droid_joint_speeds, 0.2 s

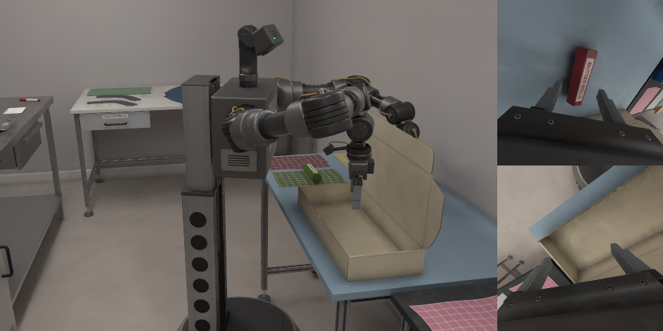R joints 119 48 -103 132 -84 20 172, 407 -303 204, 0 0 -100, 0 100 0, 110. L joints 92 22 -104 79 -50 11 -6, 641 85 81, 15 -45 -88, 36 -81 47, 66. Torso joints 688. Base. Camera 307 -1654 776, -15 93 -34, 99 15 -1

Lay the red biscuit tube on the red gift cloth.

[-0.01, 0.00, 0.00, 0.01, 0.00, -0.01, 0.00, 0.00, -0.13, -0.16, -0.10, -0.20, 0.16, -0.02, -0.03, 0.44, 0.005, 0.000, 0.000, 0.00]
